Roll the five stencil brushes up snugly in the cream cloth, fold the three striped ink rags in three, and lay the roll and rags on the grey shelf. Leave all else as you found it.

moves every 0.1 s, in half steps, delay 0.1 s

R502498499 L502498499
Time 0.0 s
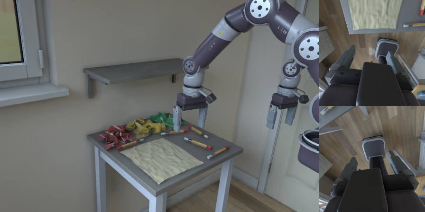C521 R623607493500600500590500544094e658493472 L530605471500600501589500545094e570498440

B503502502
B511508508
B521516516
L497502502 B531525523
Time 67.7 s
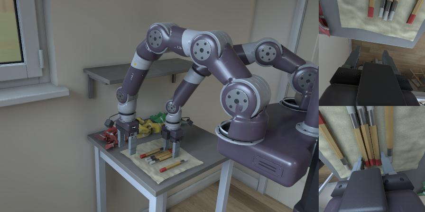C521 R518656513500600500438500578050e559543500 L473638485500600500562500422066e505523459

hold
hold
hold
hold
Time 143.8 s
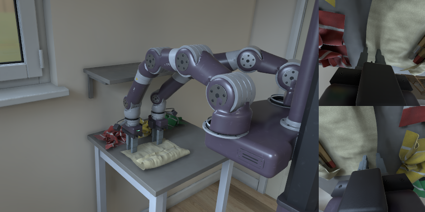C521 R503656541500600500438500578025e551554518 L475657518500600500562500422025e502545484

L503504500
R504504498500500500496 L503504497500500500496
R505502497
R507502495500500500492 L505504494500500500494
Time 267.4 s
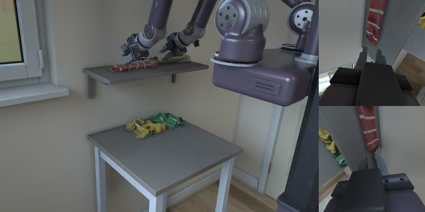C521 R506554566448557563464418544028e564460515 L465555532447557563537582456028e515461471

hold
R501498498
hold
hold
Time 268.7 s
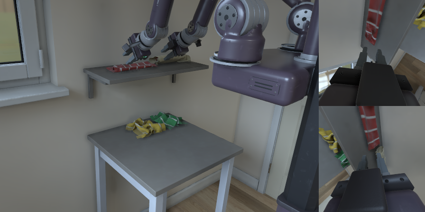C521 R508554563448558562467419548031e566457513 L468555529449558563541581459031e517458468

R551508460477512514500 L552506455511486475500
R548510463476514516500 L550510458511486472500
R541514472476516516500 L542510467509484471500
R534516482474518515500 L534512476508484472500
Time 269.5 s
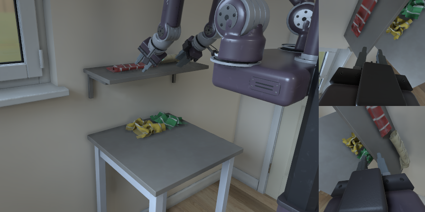C521 R524561553447568552496437578031e570456514 L484561518458567561576563482031e520456466

R522536496475520513500e493510515 L522538496505484473500e490520518
R520540499475520510500e496524526 L521540497505484473500
R520542501474518512500e498528530 L520542499508484473500
R519540503474518512500e498526533 L516538503508484472500
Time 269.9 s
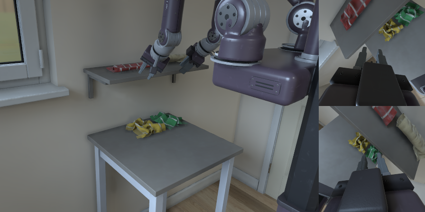C521 R528569553448572546513453587031e569461520 L488569517465572559588547495031e518460470

R517538504475518510500e498526527 L515538505507484474500
R516536506475520510500e499526528 L513536506507482474500
R512534510475520510500 L512536508505482473500
R508534515475520510500 L506534511504482474500
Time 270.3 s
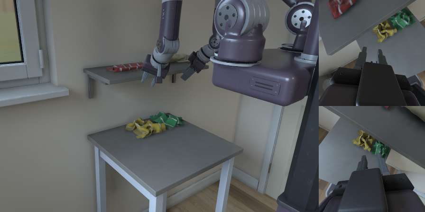C521 R531577554448576540528471591031e569466526 L490577519471575559595529509031e515466473

R506536518477520509500 L503534515504480474500
R504536520477522509500 L501534517503478476500
R501532520478520507500 L500532518501480477500
R501530520479518506500 L498528517501482477500
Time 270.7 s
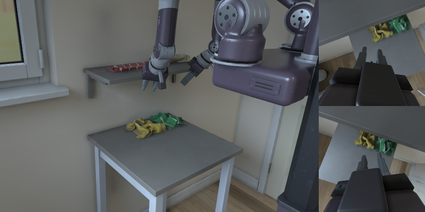C521 R532585558449579534543489589031e570472532 L491585522477579557597511523031e513472477

R501522514483514504500 L498522514502486483500
R501514508489510504500 L498514509501490490500
R502504504 L500506503500494494500
hold
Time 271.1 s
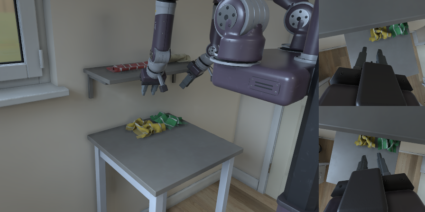C521 R531590561450581530551499586031e570475535 L490590525481581556595501532031e511475478

R501498498500500500500
hold
hold
hold
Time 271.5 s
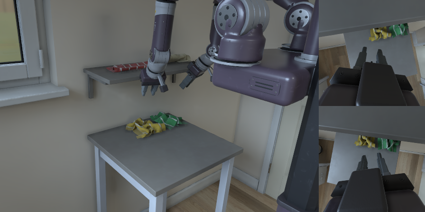C521 R531590562450581530552500586031e570475535 L490590525481581555594500533031e511475479

hold
R500498497 L500498500
hold
R500498497
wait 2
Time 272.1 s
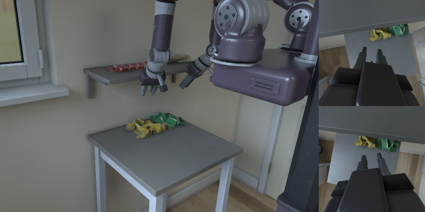C521 R531590561450581530552500586031e570475535 L490590525481581555595500533031e511475479

hold
R501500498 L501500498
R501508498e499510502 L501508498e499512502
R501520498e499522502 L501520498e499524502
R501532498e499534502 L501532498e499536502
R501542498e497544503 L501542498e497544503
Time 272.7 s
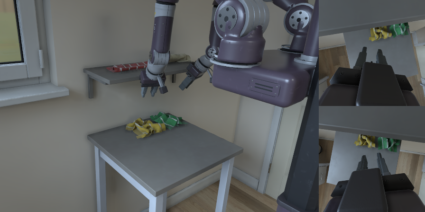C521 R531593561450581530552500586031e570480535 L490593525481581555595500533031e511480479

R501544498e497546503 L501544498e497546503
R501540498e499542502 L501540498e499542502
R501536498e500538500 L501536498e500540500
R503536497e500540500 L503536497e500540500
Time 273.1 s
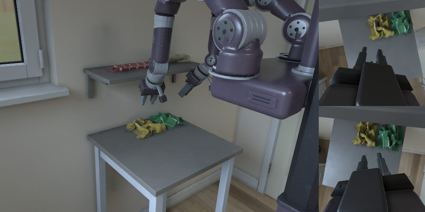C521 R531602561450581530552500586031e569489535 L490602526481581555595500533031e511489479

R503536497e502540501 L503536497e500540500
R501536498e502538501 L501536498e500540500
R501538498e500542500 L501538498e499542502
R501538498e500540500 L501538498e499540502
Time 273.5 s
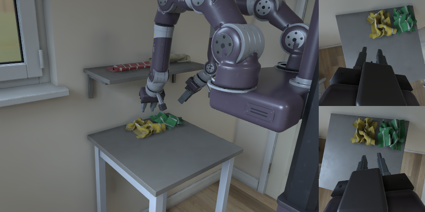C521 R531611561450581530552500586031e569497535 L490610525481581556595500533031e511497479

R501536498e500540500 L501538498e500540500
R501538498e502540501 L500538500e500542500
R501540498e499544502 L501540498e499544502
R501536498e500538500 L503536497e500538500
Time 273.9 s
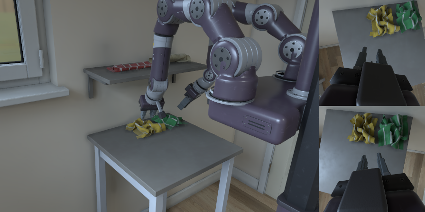C521 R531618561450581530552500586031e569503535 L490618526481581555595500533031e511503479

R500534500e500538500 L501534498e500536500
R501536498e502540501 L501536498e500538500
R501538498e499542502 L501538498e499542502
R501536498e500538500 L501536498e499540502
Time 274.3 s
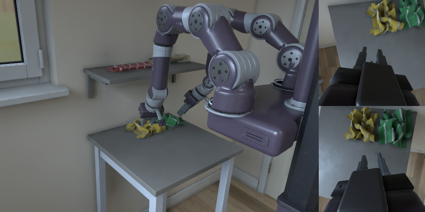C521 R531626561450581530552500586031e569511535 L490626525481581555595500533031e511511479

R501536498e500538500 L501534498e500538500
R501536498e500540500 L501536498e500540500
R501532498e502536501 L501532498e500536500
R501522498e503526500 L501524498e501528498
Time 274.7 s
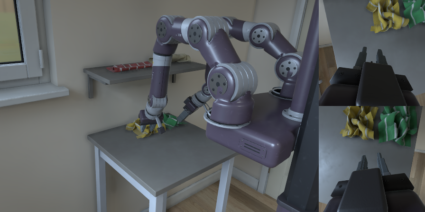C521 R531635561450581530552500586031e569521535 L490635525481581555595500533031e511521479

R501510498e503514500 Le501516496
R501502498
hold
hold
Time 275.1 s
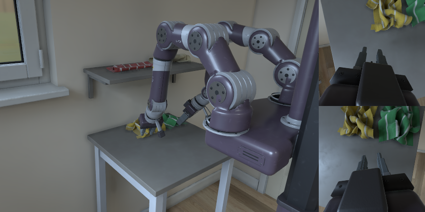C521 R531637561450581530552500586031e570522535 L490637525481581556594500533031e511523478

hold
R500500500501496498503
R497498500505492497504
R495498503510488495500
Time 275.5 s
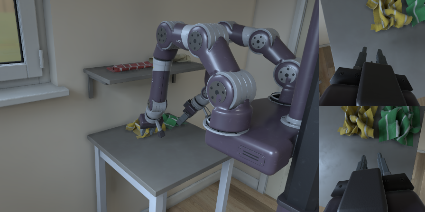C521 R531637562450581530549498587035e570523535 L490637525481581555595500533031e511523479

R493498505512484492500
R491498508514480491500
R489498506515476489503
R488498508516476488500
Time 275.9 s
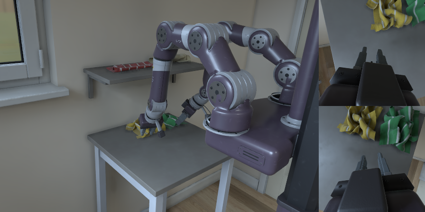C521 R529637563451581531536487592038e569523534 L490637525481581555595500533031e511523479

R488498508516476488500
R486498507515476489500
R486496507515476489504
R488496508513476488500
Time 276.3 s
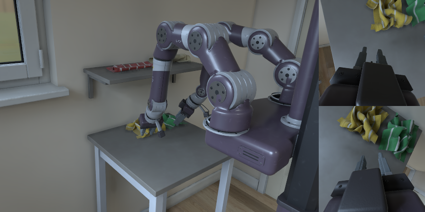C521 R526637565452582531518474595042e568523534 L490637525481581555595500533031e511523479

R488498508513478488500
R489500506515478489500
R489500506515476489500
R488498508513476488500
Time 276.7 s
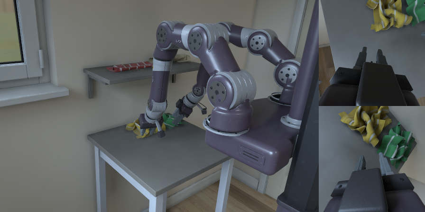C521 R523637567454583532502465594042e567524533 L490637525481581555595500533031e511523479

R488498508513476488504
R488498508513476488500
R486498507513476488500
R485498508515474486500
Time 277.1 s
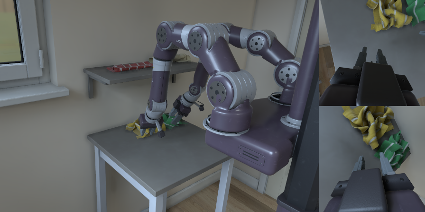C521 R521637568456584532482457588046e566524533 L490637525481581555595500533031e511523479

R486502507516472485503
R488504508516472485500
R488506508516470482500
R488508508516470482500
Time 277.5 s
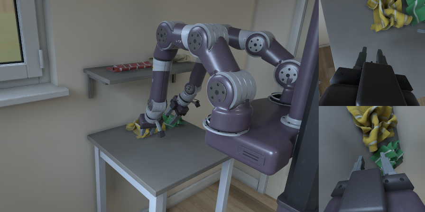C521 R517638571460585533457451576049e564527532 L490637525481581555595500533031e511523479

R485510508514472483500
R485510508512476486500
R486512509509480489503
R486512509508488494500
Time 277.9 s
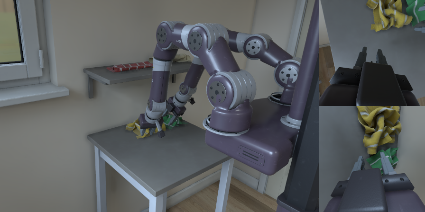C521 R514641573463587533439450562051e562530532 L490637525481581555595500533031e511523479

R487516512505494497500
R487522512
R487528515
R488532514
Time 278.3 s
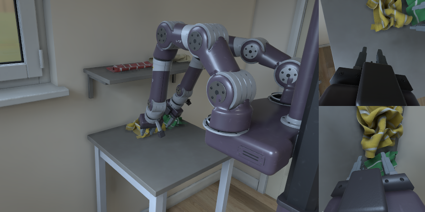C521 R510646575463587534437450559052e560536534 L490637525481581555595500533031e511523478

R490536512500500500497
R491528508
R493518505
R497506503
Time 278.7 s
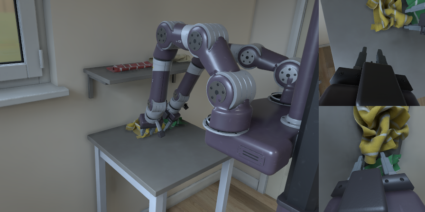C521 R508652578464587534437450559049e559544535 L490637525481581555595500533031e511523479

hold
hold
hold
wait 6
R504498498500500500489
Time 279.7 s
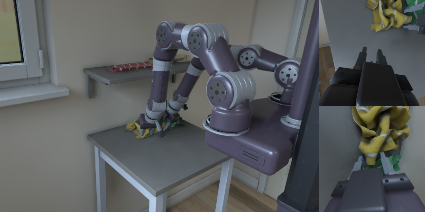C521 R508652578464587534437450559049e559544535 L490637525481581555595500533031e511523478

hold
R503498500
hold
R503498500500500500488
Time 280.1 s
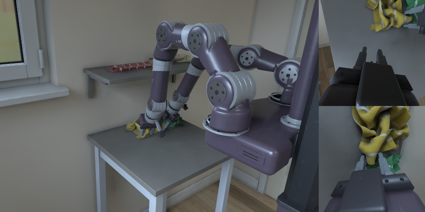C521 R508652578464587534437450559038e559544535 L490637525481581555595500533031e511523478

hold
hold
R503498497
hold
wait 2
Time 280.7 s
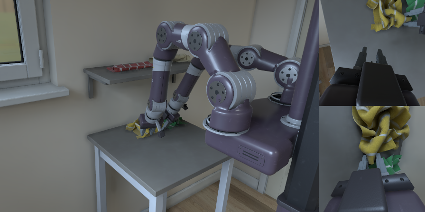C521 R508652578464587534436450559026e559544535 L490637525481581555595500533031e511523478

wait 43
R503498500500500500490
R503498500500500500490
R504498498500500500490
R503500497500500500497
hold
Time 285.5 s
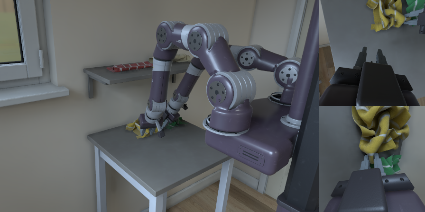C521 R508652578464587534436451559016e559544535 L490637525481581555595500533031e511523479

hold
hold
hold
R504498498502500501493
R504498498502500501493
